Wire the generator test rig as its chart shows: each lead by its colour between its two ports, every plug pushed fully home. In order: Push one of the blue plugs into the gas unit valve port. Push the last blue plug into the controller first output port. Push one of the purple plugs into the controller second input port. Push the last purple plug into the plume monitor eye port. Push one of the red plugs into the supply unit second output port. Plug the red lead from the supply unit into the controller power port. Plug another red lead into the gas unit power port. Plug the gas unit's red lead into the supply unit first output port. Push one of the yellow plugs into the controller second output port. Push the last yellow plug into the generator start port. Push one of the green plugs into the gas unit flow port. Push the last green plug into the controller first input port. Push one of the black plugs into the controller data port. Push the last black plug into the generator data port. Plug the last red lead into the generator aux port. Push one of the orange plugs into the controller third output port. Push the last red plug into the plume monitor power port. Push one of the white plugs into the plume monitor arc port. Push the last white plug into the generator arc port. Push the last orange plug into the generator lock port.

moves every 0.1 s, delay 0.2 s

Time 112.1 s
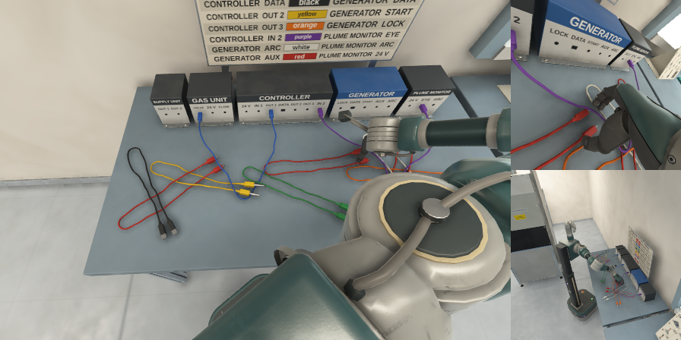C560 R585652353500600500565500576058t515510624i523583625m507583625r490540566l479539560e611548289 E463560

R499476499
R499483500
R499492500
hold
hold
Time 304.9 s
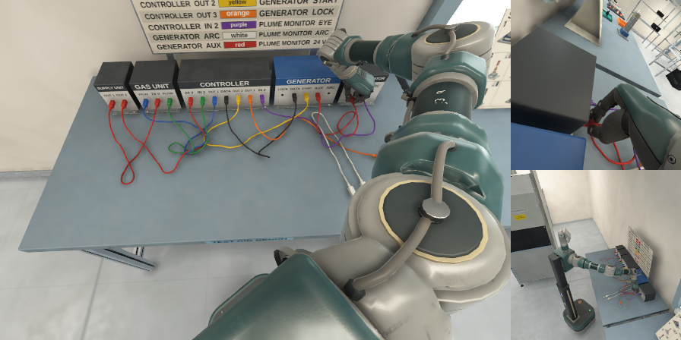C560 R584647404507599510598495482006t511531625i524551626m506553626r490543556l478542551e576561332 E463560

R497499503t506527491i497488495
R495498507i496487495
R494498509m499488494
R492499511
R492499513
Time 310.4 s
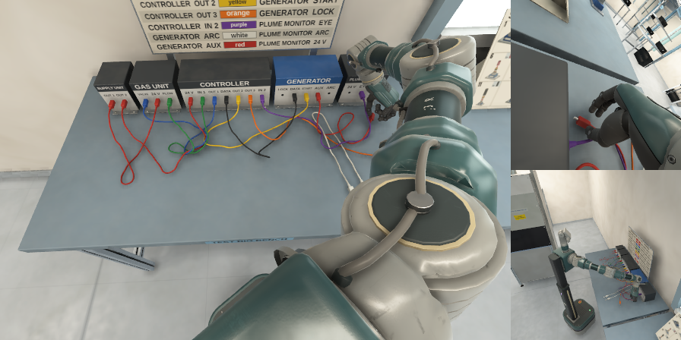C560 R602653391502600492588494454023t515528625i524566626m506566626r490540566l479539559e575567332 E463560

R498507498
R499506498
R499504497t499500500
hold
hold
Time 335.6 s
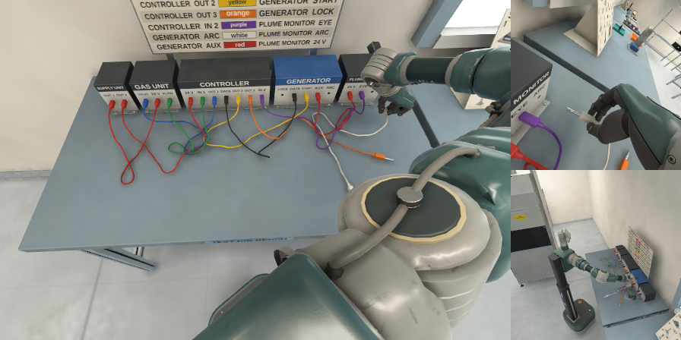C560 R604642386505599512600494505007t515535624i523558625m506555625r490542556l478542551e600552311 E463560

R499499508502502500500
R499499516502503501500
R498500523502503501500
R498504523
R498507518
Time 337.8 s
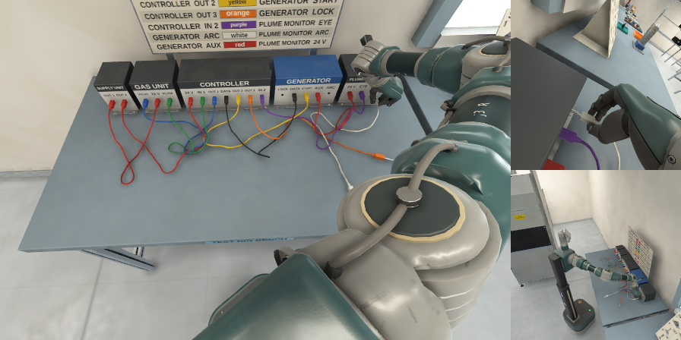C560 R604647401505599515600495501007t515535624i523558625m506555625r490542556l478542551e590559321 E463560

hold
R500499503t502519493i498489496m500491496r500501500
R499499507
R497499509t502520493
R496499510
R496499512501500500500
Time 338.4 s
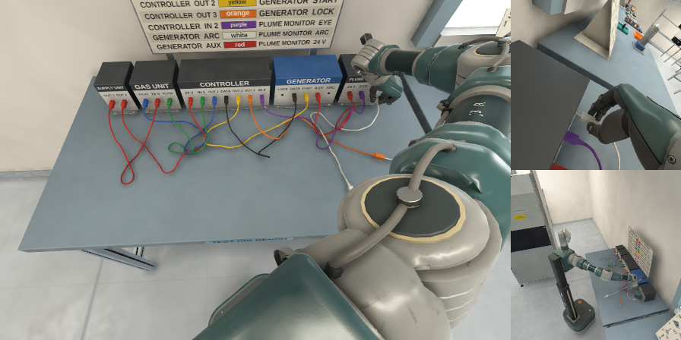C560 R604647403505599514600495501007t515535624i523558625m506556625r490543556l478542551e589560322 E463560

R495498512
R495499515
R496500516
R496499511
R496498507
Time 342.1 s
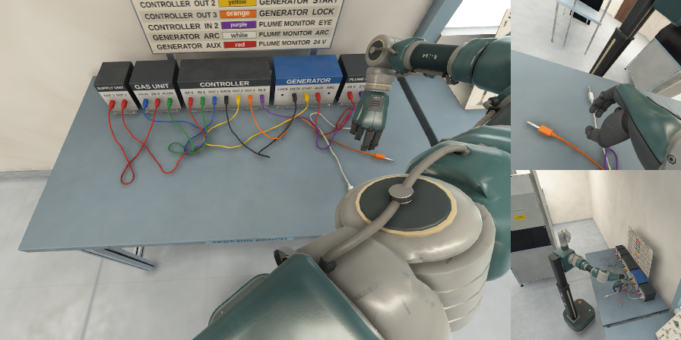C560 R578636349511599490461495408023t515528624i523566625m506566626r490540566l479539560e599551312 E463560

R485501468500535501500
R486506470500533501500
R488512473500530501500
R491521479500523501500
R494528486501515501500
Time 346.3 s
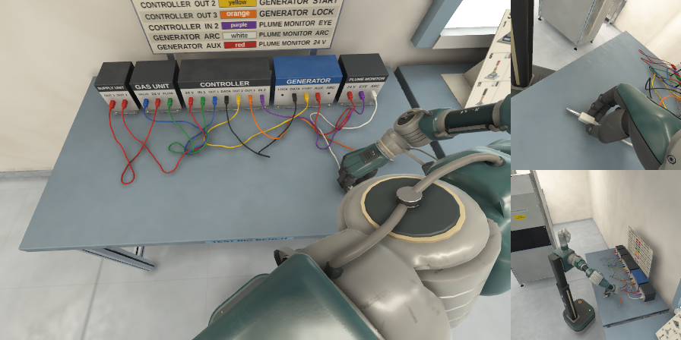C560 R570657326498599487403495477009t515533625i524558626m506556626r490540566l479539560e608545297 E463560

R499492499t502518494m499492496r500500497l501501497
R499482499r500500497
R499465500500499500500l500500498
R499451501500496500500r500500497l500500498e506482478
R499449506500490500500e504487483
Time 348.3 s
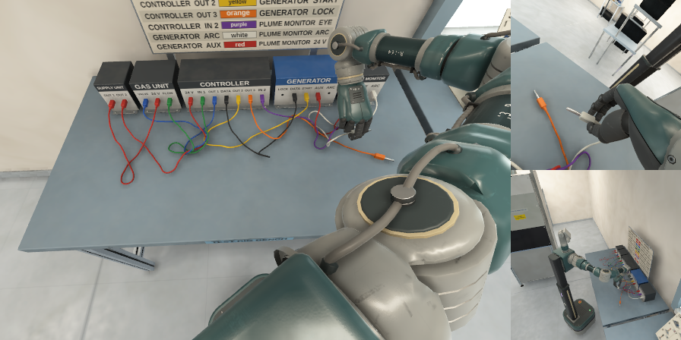C560 R568630356512599497521494402007t515535624i523559626m506556625r490543556l478541551e594556318 E463560

R498500521500466500500
R498500521501466500500e494499507
R498499521501467499500e496497504
R498499521501467500500e499501500
R499500520500466500500e503499498
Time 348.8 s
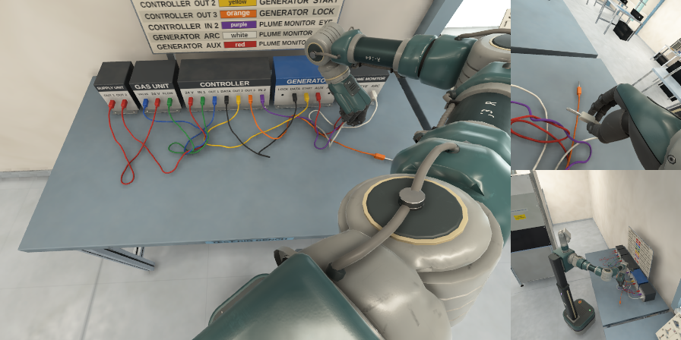C560 R567631369512599505574495433007t515535624i523558626m506556625r490543556l478541551e589559322 E463560

R500500520501467499500e503498497
R499504519501469500500
R499512516500472500500
R499519513501479500500
R499524508501486500500
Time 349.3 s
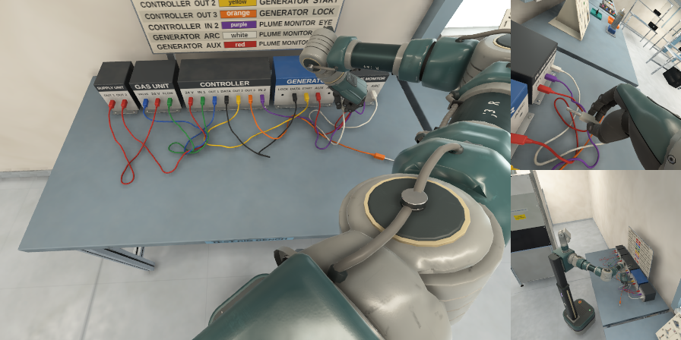C560 R566632381507599511599495487007t515535624i523558626m506556625r490543556l478541551e590558322 E463560

R499521503501493500500
R500514499
R501506498
hold
hold
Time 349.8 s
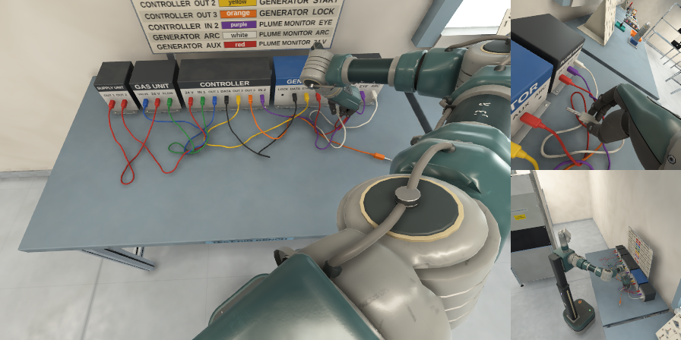C560 R566642384505599512600495505007t515535624i523558626m506556625r490543556l478541551e589560322 E463560

R499499499
hold
R499499503
R499499508500501500500
R498499516500502500500
R498500522501503500500
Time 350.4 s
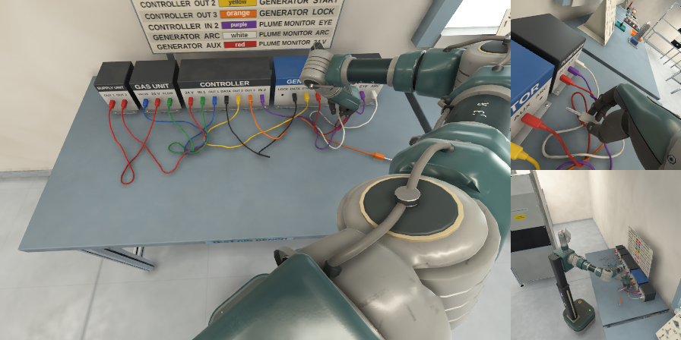C560 R566642385505599513600495505007t515535624i523558626m506556625r490543556l478541551e589560322 E463560

R498503521
R499506516
R500508509
R500509503
R500506500
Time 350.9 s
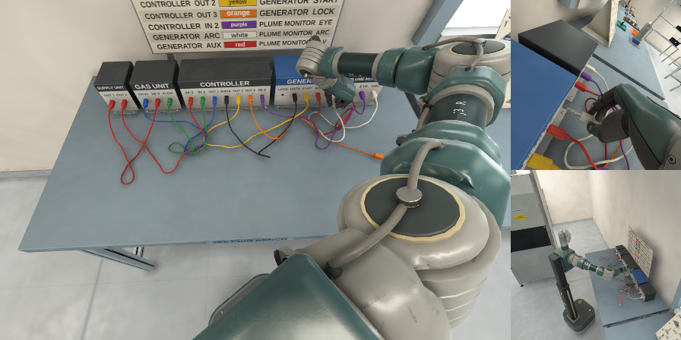C560 R565645395505599513600495502007t515535624i523558626m506556625r490543556l478541551e583564327 E463560

R499503501
R499500503
R499499504
R500499504
hold
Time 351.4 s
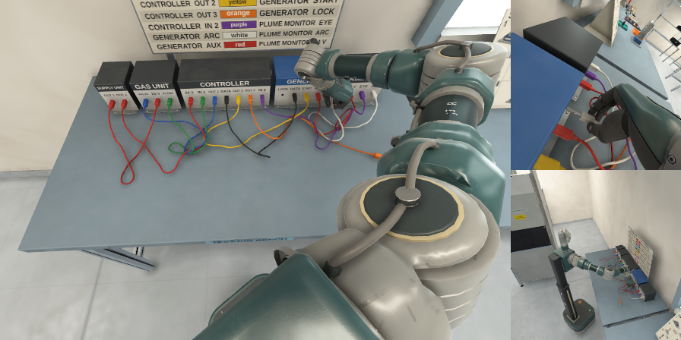C560 R565647397505599513600495502007t515535624i523558626m506556625r490543556l478541551e581566328 E463560

R499499500
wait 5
R500499498
hold
hold
R499499503t502519493i499489496m500491496
R499499507t502520492
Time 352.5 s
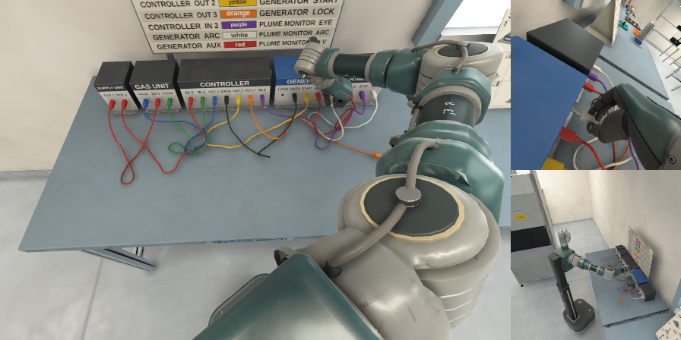C560 R565647398505599513600495502007t515535624i523559626m506556625r490543556l478541551e580566329 E463560

R498499509t502521492i498489496
R498499511
R497499512
R496498512
R496499516
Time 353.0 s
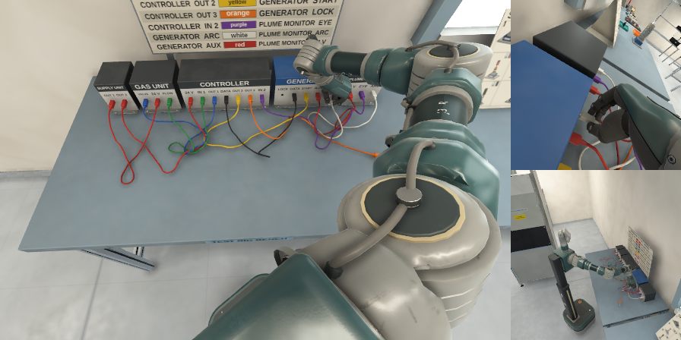C560 R565647402505599512600495501007t515535624i524559626m507556625r490543556l478541551e577567331 E463560

R496499517
R497499511
R497499507
R498499502
R499499497
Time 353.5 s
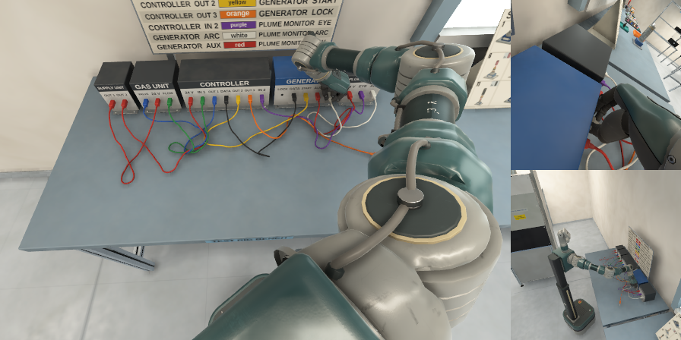C560 R565647407505599511600494501007t514535624i523559626m506556625r490543556l478541551e573569334 E463560

R499499496
hold
hold
hold
R498498498t501514495i499493497m499495497r500499502l500499501
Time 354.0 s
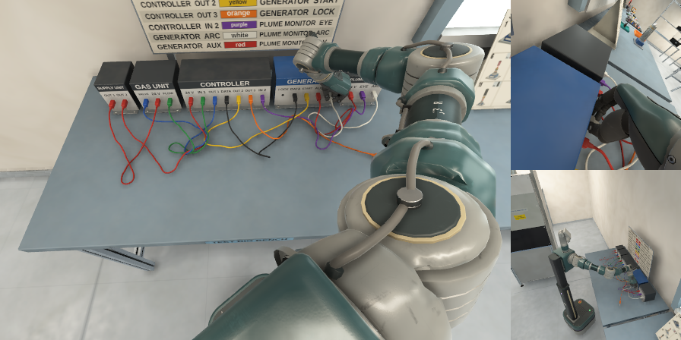C560 R565647405505599513600495501007t515535624i524559626m507556625r490543556l478541551e575568331 E463560

R498494496t500502499i500501499m499503499r500499503l501499505
R499490493t500493500i500506500m500509500r500498508l501497506
R501481486500502500500t499491500i500506500m500509500r500499505l500499507
R503474481500504500500i500505500l500499504
R505477479500510500500t500496500i500502500r500500502l500500503
R508484478500516500500
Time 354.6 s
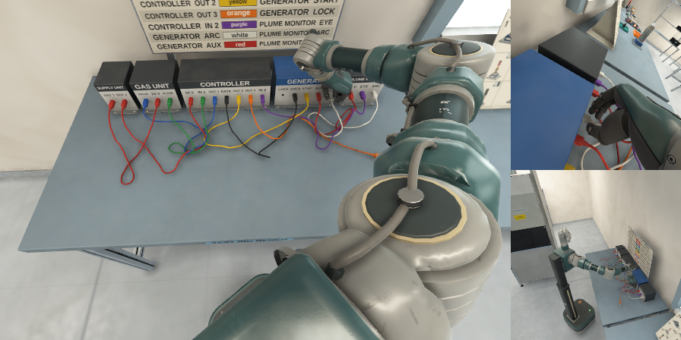C560 R565643402505599513600495501018t515531624i524564626m506563625r490541562l479539557e579566329 E463560

R511492476500523501500t500501500r500500502
R513497474499529501500r500500502
R515499473499532500500
R515500473499533500500r500499501
R515500472500533500500
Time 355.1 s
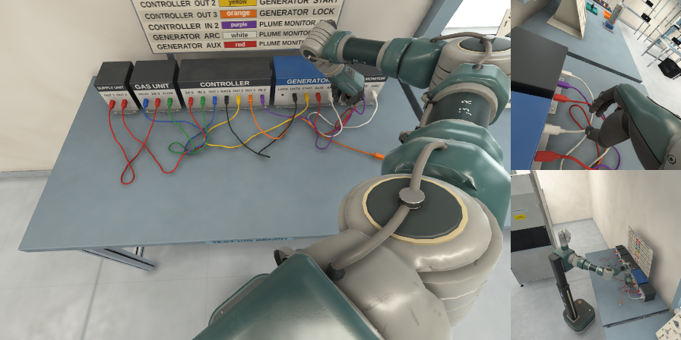C560 R570636390508599511594496467023t515528624i524566626m506566625r490541565l479539560e583563327 E463560

R515499472500533500500
R516499472499533500500
R516499473500533501500
R516500473500532501500
R516499472500532500500
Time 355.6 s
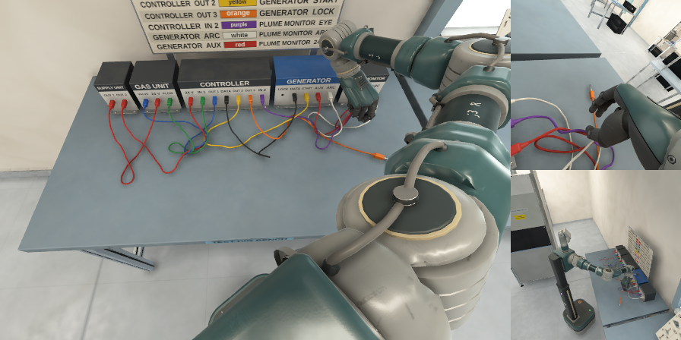C560 R578636376513599503558495418023t515528624i524566626m506566625r490540566l479539560e587562324 E463560

R515499472500533500500
R515501473500533501500
R515506475500530501500
R514513478500526501500
R510521483500520501500
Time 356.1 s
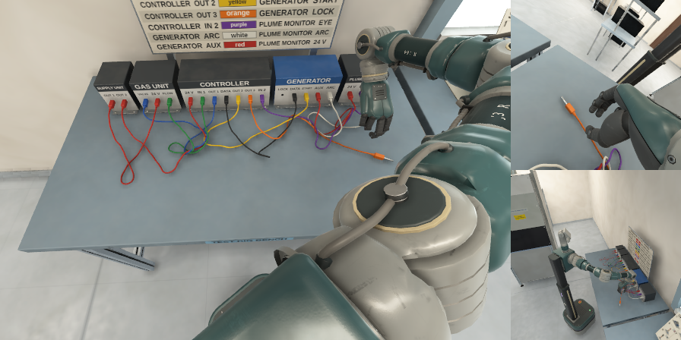C560 R587636361513599496500495400023t515528624i524566626m506566625r490540566l479539560e594556317 E463560

R506526488500513500500
R502522494500506500500
R500514497500502500500
R500506498
hold
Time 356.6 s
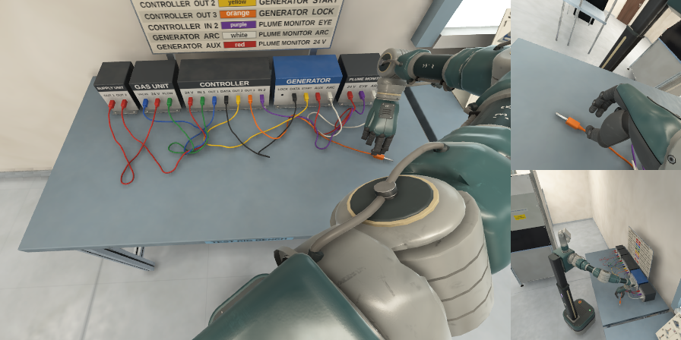C560 R591647354510599491468495405023t515528624i524566626m506566625r490540566l479539560e595556316 E463560

hold
R502499498500501501500
R505500499500502501500
R508504498500502500500
R508510498500502500500
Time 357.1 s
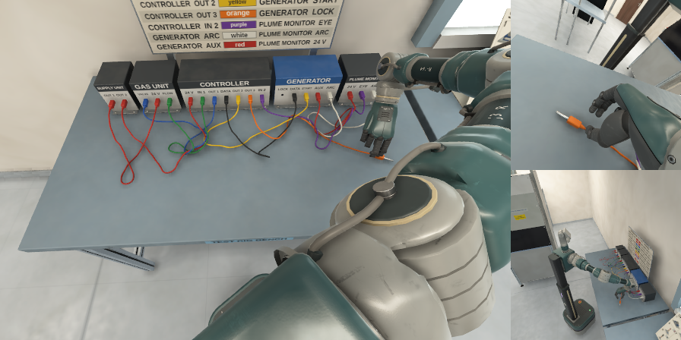C560 R592649354510599491467495406023t515528624i524566626m506566625r490540566l479539560e595557316 E463560

R505515498
R502517499
R500513499
R499509499
R500504498
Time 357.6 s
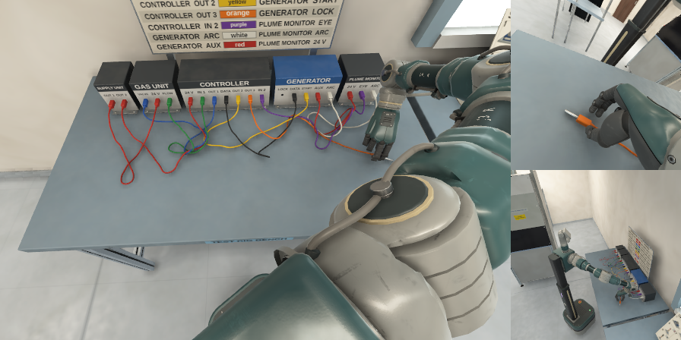C560 R595655353509599491465494407023t515528624i524566626m506566625r490540566l479539560e593560318 E463560

R500502498
hold
hold
Rt500504500i500494500m500495500
hold
Ri500494500m500495500
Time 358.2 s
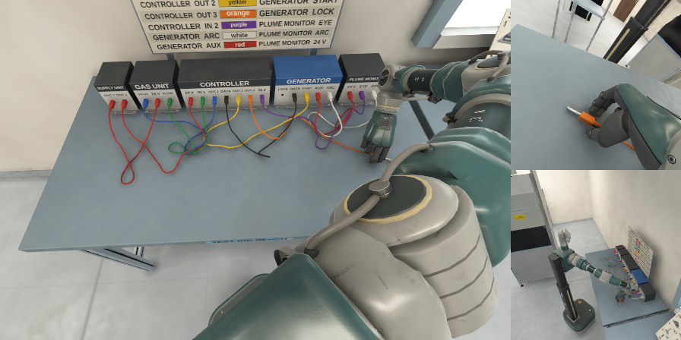C560 R595657354509599491465495407023t515528624i524566626m506566625r490540566l479539560e592562319 E463560

Rt500504500i500494500m500495500
Ri500494500m500495500
Rt500504500m500495500
Rt500499500i499499499m500495500
Ri499500499m500495500
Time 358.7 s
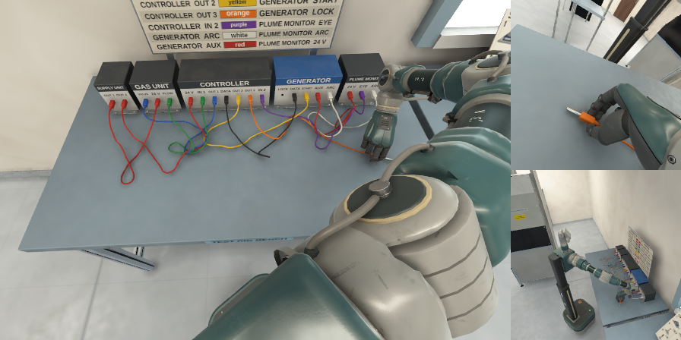C560 R595657354509599491465495407011t515532624i524558626m506559625r490540566l479539560e592562319 E463560

Rt501502500i499496499m500499500
Rt501510498i499494499m500499499r500500499l500500499
Rt502517495i499491497m500496497r500500497l501500497
Rt502520493i498490496m499493496
R499496498r500500497l501501497
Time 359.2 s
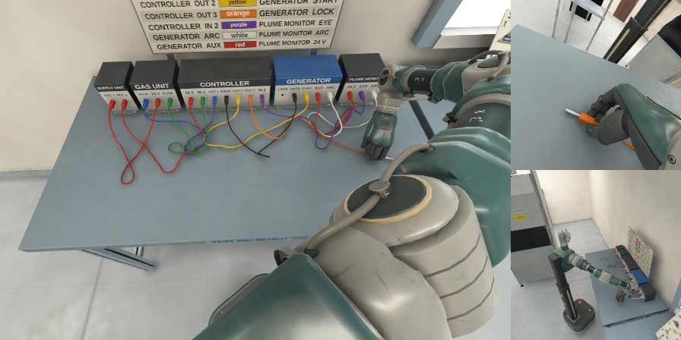C560 R595657354509599491465495407009t515531625i524556626m506555625r490540566l479539560e592562319 E463560

R499488498i498489497r500500497l501500497
R498472499i498489496r500500497
R496455499500498500500r500500497l500500498
R491447501500493500500
R483449505500486500500r500501497l500500498
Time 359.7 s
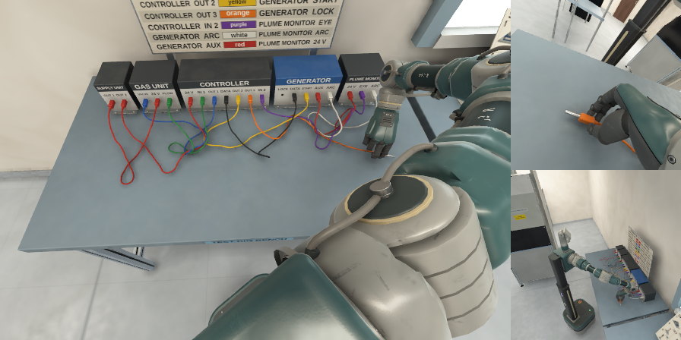C560 R595652353509599491465495407007t514533624i525556626m506555625r491540561l480539555e594558317 E463560

R473462509500479500500
R465478513500473500500l500501498
R459491515500469500500
R458497516500467500500r499501499
R458499515500466499500e480517521
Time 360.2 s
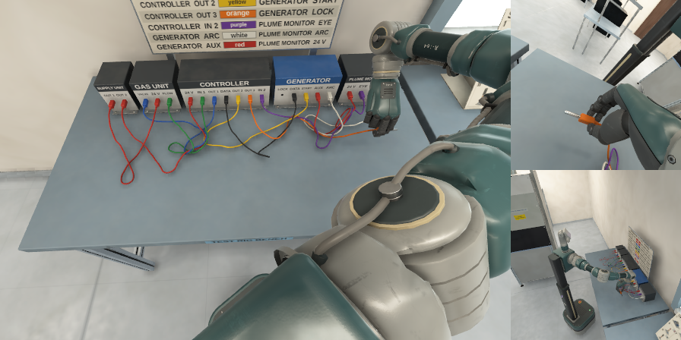C560 R584630358511599495495495400007t514533624i524556626m506555625r491541557l479539552e597553315 E463560

R458500514500466499500r499501499l500501499e477513522
R458499515500467500500
R459499514500467500500
R459500514500467500500r500502499l500501500e476506518
R459500514500467500500e475502518
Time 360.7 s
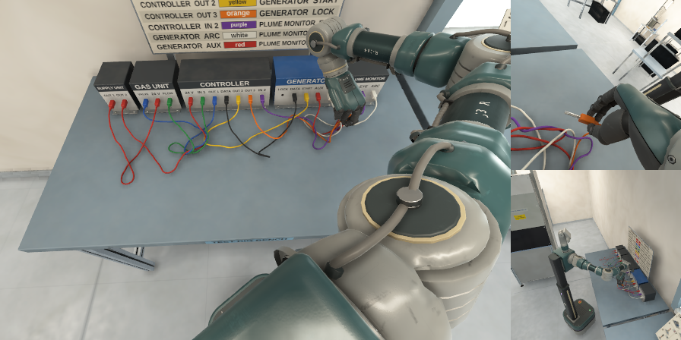C560 R562629367513599502554495416007t513533624i524556626m506555625r490542556l478541551e586560325 E463560

R459499515501467500500
R459499515501467500500
R461502514501468500500
R464508513500470500500
R471517510500475500500
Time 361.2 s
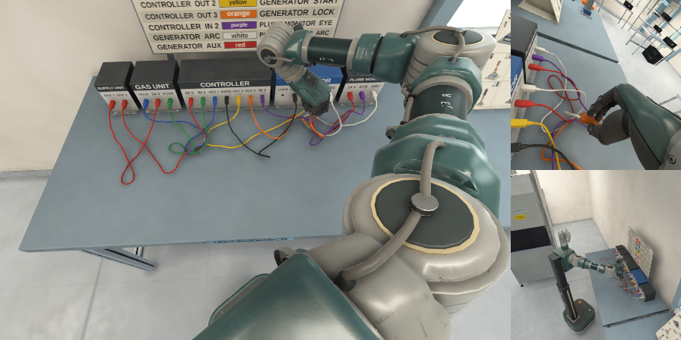C560 R540630376509599509593495464007t513533624i524555626m506555625r490543556l478542551e574563333 E463560

R479525507501482500500
R488526503501490500500
R495519501
R499510499500499500500
hold
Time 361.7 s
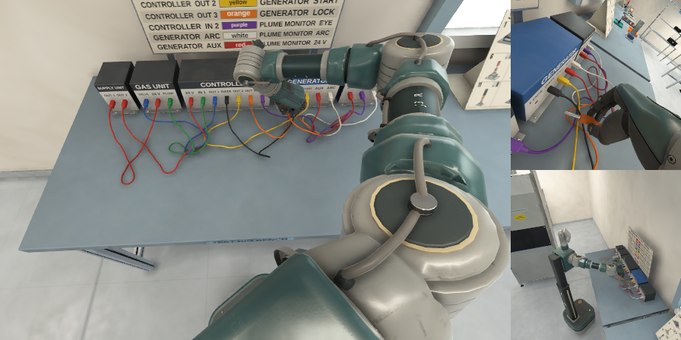C560 R526640381505599512600495504007t513533624i524555626m506555625r490543556l478542551e566568337 E463560

hold
hold
hold
R500499503501503501500
R499499508501506501500
R499500516501510500500
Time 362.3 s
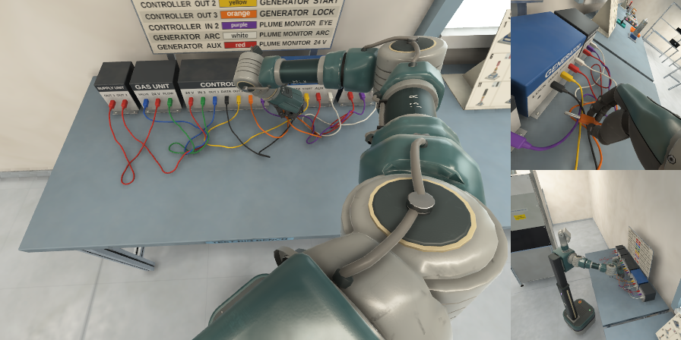C560 R526642382505599512600495505007t513533624i524555626m506555625r490543556l478542551e565569337 E463560

R499500523501512500500
R498503522501509500500
R499506517501505500500
R500508509
R500509503
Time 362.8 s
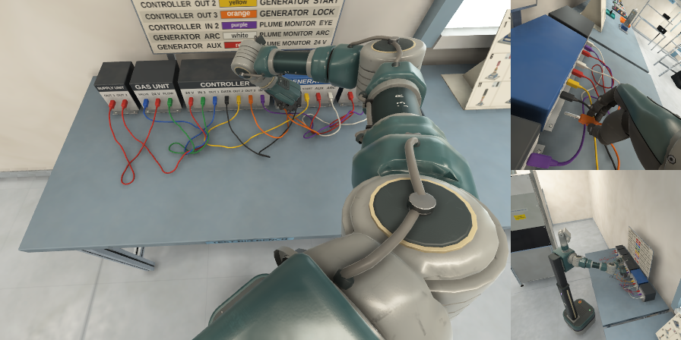C560 R525643391506599512599495488007t513533624i524555626m506555625r490543556l478542551e558571339 E463560

R500507500
R500503501
R500500503
R499499504
R499499503
